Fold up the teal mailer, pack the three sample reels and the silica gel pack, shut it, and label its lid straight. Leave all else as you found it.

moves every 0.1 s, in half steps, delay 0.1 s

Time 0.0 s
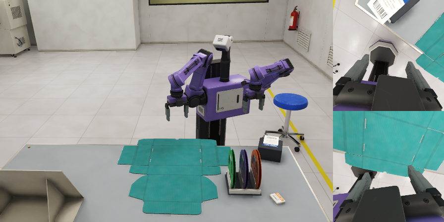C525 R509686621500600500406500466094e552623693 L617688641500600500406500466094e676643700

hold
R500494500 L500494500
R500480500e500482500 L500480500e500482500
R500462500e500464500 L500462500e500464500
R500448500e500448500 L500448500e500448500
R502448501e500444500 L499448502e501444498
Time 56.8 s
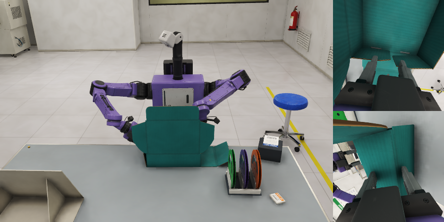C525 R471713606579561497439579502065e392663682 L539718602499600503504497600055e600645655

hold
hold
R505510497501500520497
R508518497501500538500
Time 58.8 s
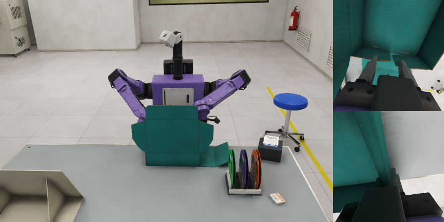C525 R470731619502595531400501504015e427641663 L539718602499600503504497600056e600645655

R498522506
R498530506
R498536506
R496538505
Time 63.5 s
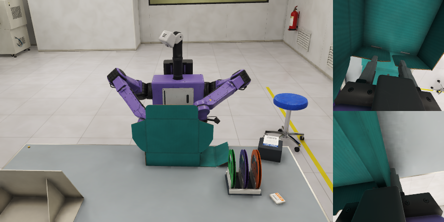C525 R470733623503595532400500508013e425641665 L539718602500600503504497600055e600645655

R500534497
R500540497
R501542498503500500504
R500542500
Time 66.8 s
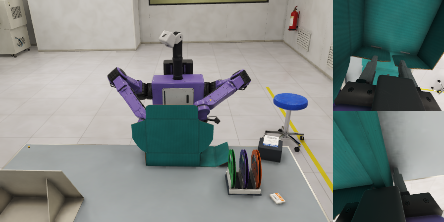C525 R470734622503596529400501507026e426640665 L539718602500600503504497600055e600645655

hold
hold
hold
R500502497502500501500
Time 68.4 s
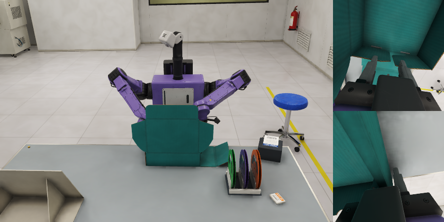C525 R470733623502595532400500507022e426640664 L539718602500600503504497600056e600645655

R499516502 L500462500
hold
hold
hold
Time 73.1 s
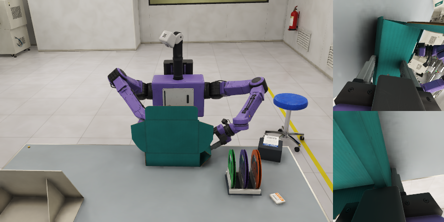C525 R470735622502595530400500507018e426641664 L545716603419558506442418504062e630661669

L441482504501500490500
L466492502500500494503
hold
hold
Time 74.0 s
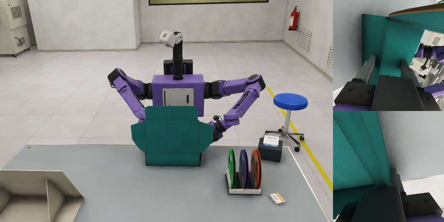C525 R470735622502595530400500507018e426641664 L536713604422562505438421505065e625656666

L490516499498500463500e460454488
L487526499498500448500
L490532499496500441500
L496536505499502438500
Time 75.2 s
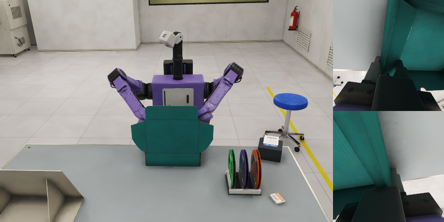C525 R470735622502595530400500507018e426641664 L535727611489597521401487507041e588636658

L523530531517502480478
L517524523
L508520515
L504528511
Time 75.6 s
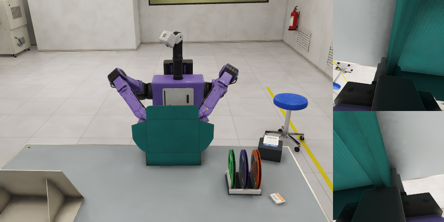C525 R470735622502595530400500506018e426640664 L538730616501595530400499506015e583636656

L503536508e501518487
L503542508
L503544508504504498504
L503544505
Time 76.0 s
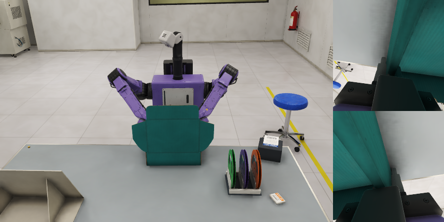C525 R470735622502595530400500507018e426641664 L539732617502595531400500506015e583637656

L502542504
L502540504
L500542506
hold
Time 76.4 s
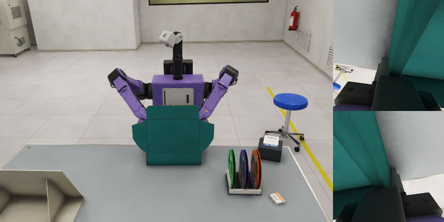C525 R470735622502595530400500507018e426641664 L539734617502596529400500506014e583638655

hold
hold
hold
hold
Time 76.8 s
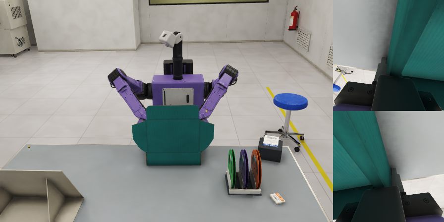C525 R470735622502595530400500507018e426641664 L539735616502596528400500507014e583638655

L501534508
hold
hold
R499502502506496500494 L499512507511496499507
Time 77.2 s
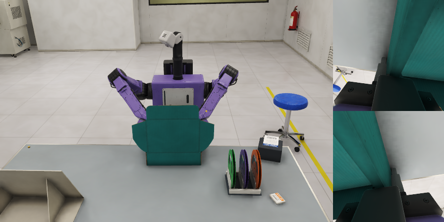C525 R470735622502595530400500507018e426641664 L539735616502596528400500507014e583638655

R496494502506492500500 L498492506511492499500
R490492502 L489488506
R482494503 L482488505
R475498504 L473494503
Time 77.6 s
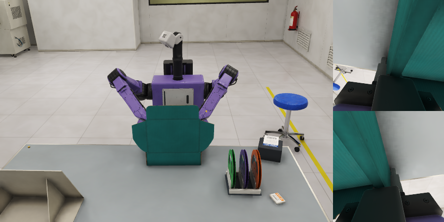C525 R469734622502595531400500504014e426641665 L539734617502596530400501505014e582637656

R473500503 L472498502
R480502501 L477500501
hold
hold
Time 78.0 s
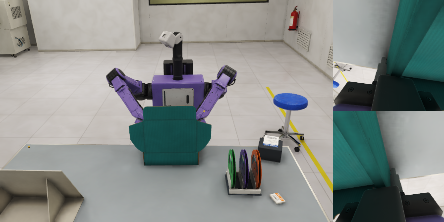C525 R465733623502595532400500504014e424640666 L535733617502595531400500504014e580638655

hold
B501500500
L497500500 B509500497
B523500492
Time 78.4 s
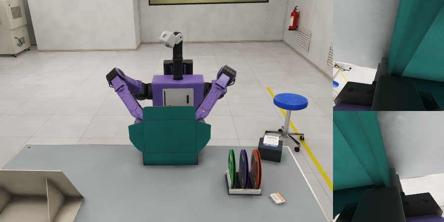C525 R465733623501595532400500503014e423640666 L535733617502595531400500504014e580638655

B538500487
B549499483
B554499480
B551499482
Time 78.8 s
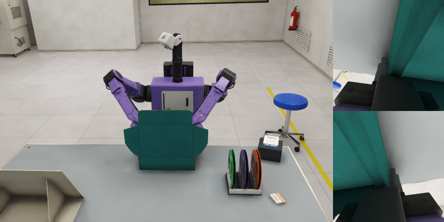C525 R460733610502595532400500507014e420640655 L530733602503595531400500507014e576638638

B543499486
B530500490
B514500496
hold
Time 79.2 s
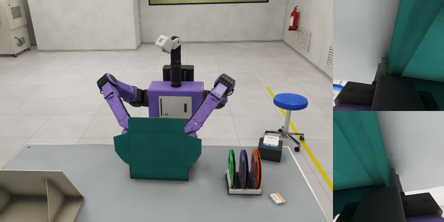C525 R453733593504595531401500511014e416640641 L522733582504595531401500512014e570638617

hold
hold
hold
R500496497492500501520 L499494513493498502520
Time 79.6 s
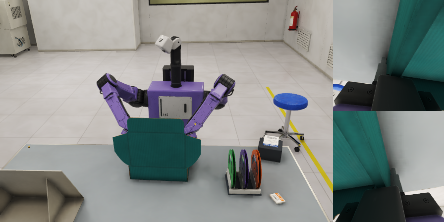C525 R453733594504595532401500511014e415640640 L522733582504595531401500512014e570638616

R498486499479498503500 L499482526482498503500
R499462502468498504500 L500460527470498503500
R499434507462498504500 L501432520465498504500
R492402515470500503500e477448584 L506396511472500505500
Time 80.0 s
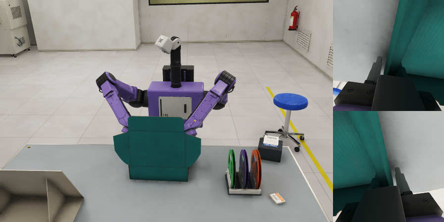C525 R453731593503597524401500511034e414637644 L522731585503597524401500511034e572633621

R485380524483500501500e473456588 L511366502482500503508
R464378541494500495500 L525348490487500502500
R444386560498500487500 L540344476486498501500e548462569
R424404577497500482500e396534624 L560350459480498501500e555472562
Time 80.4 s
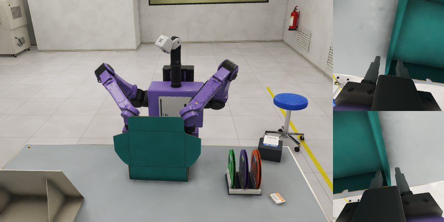C525 R451714596502599510401501511034e410630658 L524712586501599510401500510042e577622634

R411420589497500479500e372580627 L576362444477498501500e557482553
R404432594499500480500e365630618 L599390427475498502500e559494539
R407442588500500482500e377666597 L616418413475498502500e563506526
R432462563501498487500e416638559 L630446404475498502500e565516511
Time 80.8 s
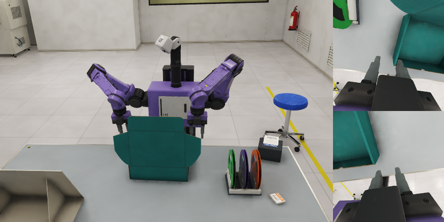C525 R438700610513599507401512511034e391639679 L534690578499600498400499510042e587619643

R460480534 L639468399476498500500e565524501
L642482396476498500500e562528493
R495498503502500501500 L638494400476498500500e557532489
L612520412482498500500e546534481
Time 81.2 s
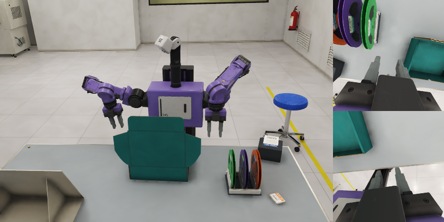C525 R429695617519598507402518510034e381656687 L555682563498599485400499509042e597622644

L578544430487498499500e532532475
L545544455491498498500
L521530476
hold
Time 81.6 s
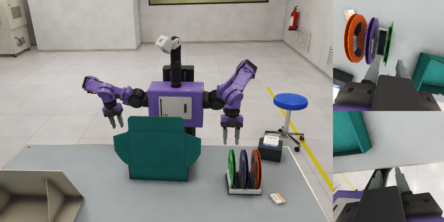C525 R429695618518598507402518511034e380657687 L569687550497597476400499508042e603627640

hold
hold
hold
hold
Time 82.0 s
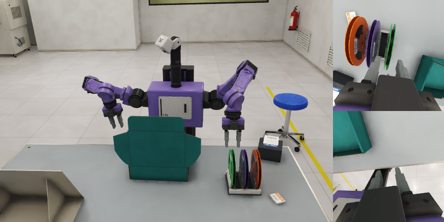C525 R429695618518598507402518511034e380656687 L570688549498597475400500507042e603627640

hold
R500498503
hold
hold
hold
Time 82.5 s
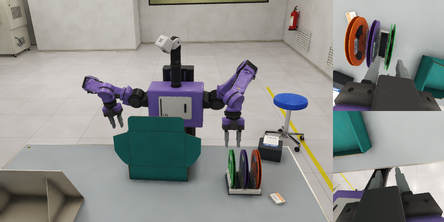C525 R429695618518598507402518511034e380657687 L570688549498597475400500507042e603627640

L499532492
L499564483
L499588477
L498586475
L499560483
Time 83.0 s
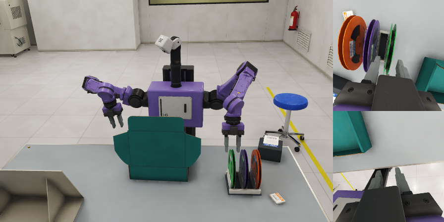C525 R429695618518598507402518511034e380657687 L570696547499597475400500507042e603629637

L499532492
hold
L500502500499498502500
hold
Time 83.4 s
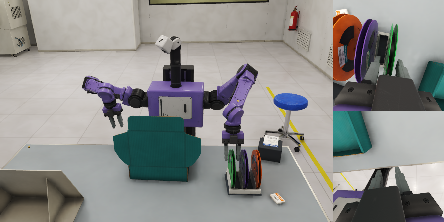C525 R429695618518598507402518511034e380657687 L570703545498597475400500507042e602631634

L500500500500500500460
L500500500500500500460
L500500500500500500473
hold
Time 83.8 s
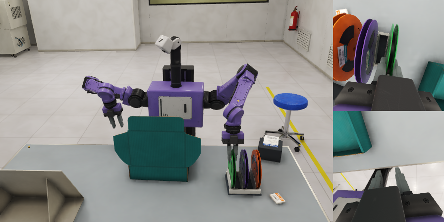C525 R429695618518598507402518511034e380657687 L570704545498597475400500507016e602631634

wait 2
L500470500e503498505
L499438502e501492511
L497394503e496482520
L491368513502500504500e490476526
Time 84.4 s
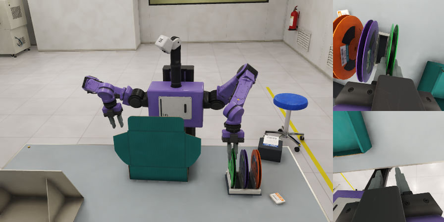C525 R429695618518598507402518511034e380657687 L570700545498597475400500507016e603630635

L469368542508504518500e504480532
L442382575518508537500
L420412606528512553500
L408438626531514565500e564520543
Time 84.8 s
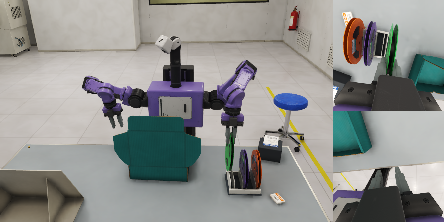C525 R429695618518598507402518511034e380657687 L566680550490597479401492508016e603627640

L397464638534514570500e590552531
L389482639534514570500e604584512
L375498619531512562500e588596484
L363512590523510552500e550576467
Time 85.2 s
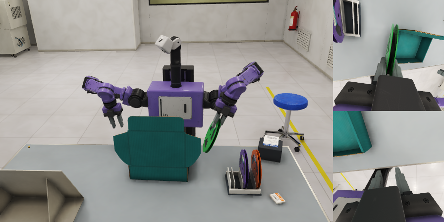C525 R429695618518598507402518511034e380657687 L550673571456590496411456510016e615633645

L350522552515506537500e504538453
L341532523509504529500
L337538503504502522500
L337542495504500520500
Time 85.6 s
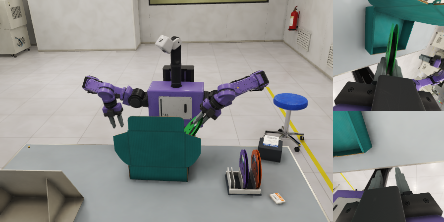C525 R429694618518598507402517511034e380657687 L528676581436577508424436509016e619641639

L339542492503498518500
L343540490501498517500
L355538492500498516500
L375532494501500514500
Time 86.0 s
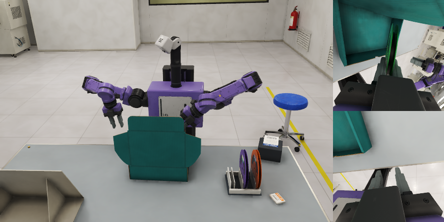C525 R429695618518598507402517511034e380657687 L502682580429570509430429507016e606639628

L415522497
L453512499
hold
hold
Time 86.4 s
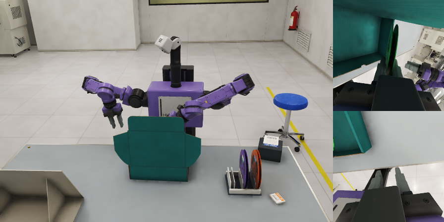C525 R429695618518598507402518511034e380657687 L486686579426566510434425507016e596639621

hold
hold
L496528499500498506500
L491556498501498508500
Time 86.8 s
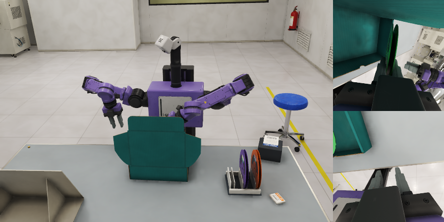C525 R429695618518598507402518511034e380657687 L485687580425566510435425507016e595639621

L487582497501500511500
L487590497501500514500
L488590495501500514500
L493586496502500513500
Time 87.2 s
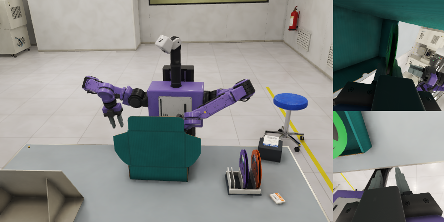C525 R429695618518598507402518511034e380657687 L483699579421561510440421506016e596645617

L497578497501500511500
L503570497501500508500
L505560497499500507500
L507552495500500506510
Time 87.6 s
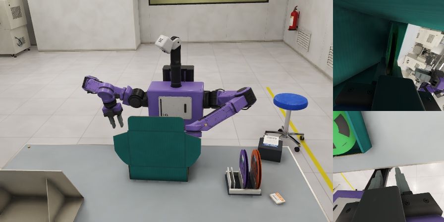C525 R429695618518598507402518511034e380657687 L483712578418556510444417506016e597654612

L507536498502498501500
L506524500500500497524
L506512500499500489500
L507510501497500482524
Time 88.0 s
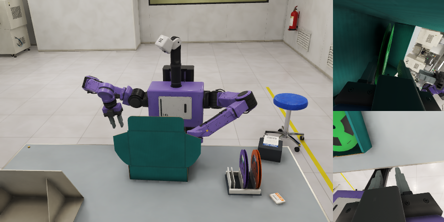C525 R429695618518598507402518511034e380657687 L484717578417555510445417506050e598659611

L508512499497500473500
L511518499496500468519
L513528498496500462500
L515536498494500458500
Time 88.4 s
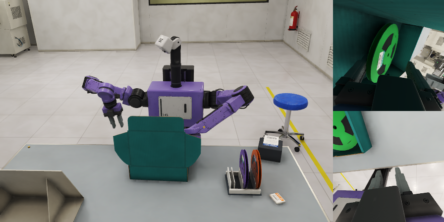C525 R429695618518598507402518511034e380657687 L485720578426567509434425507094e594652612

L521546497494500455500
L530548497494500455500
L539538495494498458500e444462515
L545524494496498462500e460466518
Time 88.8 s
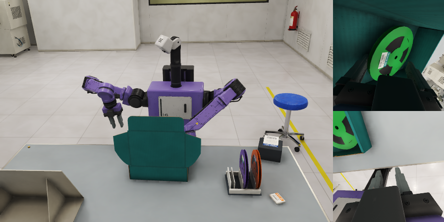C525 R429695618518598507402518511034e380657687 L488727577444583507418444509094e583643614

L537510495497498473500e476474516
Le486484509
hold
L503500500
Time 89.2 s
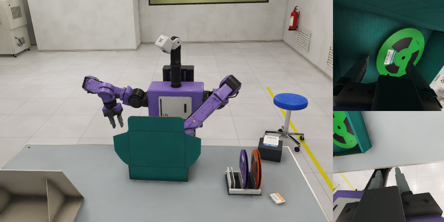C525 R429695618518598507402518511034e380657687 L494729577456590505411456509094e578639616

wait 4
L499500502
hold
hold
L511446499
L525392498498500499500
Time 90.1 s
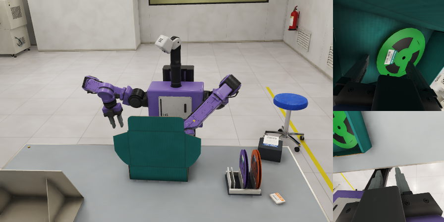C525 R429695618518598507402518511034e380657687 L494729577457590505411456509094e577639616

L541348496495500493500
L553338494491498486460
L574344485487496481460
L596358475487496478460
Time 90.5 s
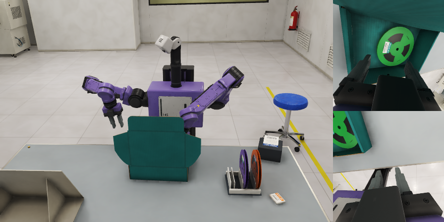C525 R429695618518598507402518511034e380657687 L500706576460592502409460510071e582630624

L623382467487496478487e547468562
L645406459487496478500e554482553
L661434453486494477500e560494544
L671454448486494477500
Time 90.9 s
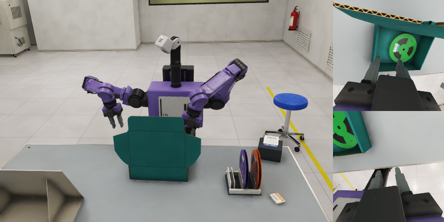C525 R429695618518598507402518511034e380657687 L519688571471595494405471510042e589624635

L675472446486494477500
L676482445487496478500
L678488446487496478500e555514522
L678490446487496478500e552518516
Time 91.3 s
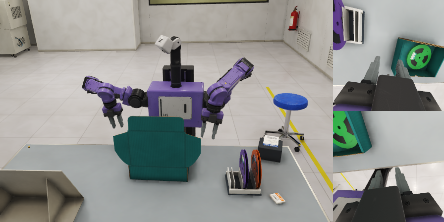C525 R429695618518598507402518511034e380657687 L547683562482597485402483510042e599624641

L678492446486494477500e549520514
L671498448486494477500e542522510
L639522451489496482500e534524498
L602546457493496486500e526526488
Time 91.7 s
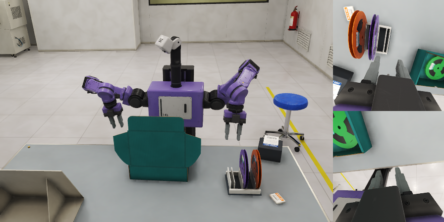C525 R429695618518598507402518511034e380657687 L574682553493597478400495508042e607627644

L559546469495498490500
hold
L511514494
hold
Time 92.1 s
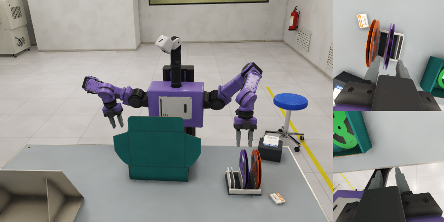C525 R429695618518598507402518511034e380657687 L584688548498597475400499507042e610631642

hold
hold
hold
L499532492
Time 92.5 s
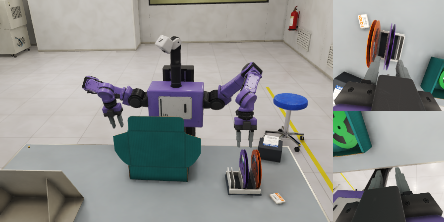C525 R429695618518598507402518511034e380657687 L584688548498597475400500507042e610631642

L499562483
L500586479
L500586476
L500562484
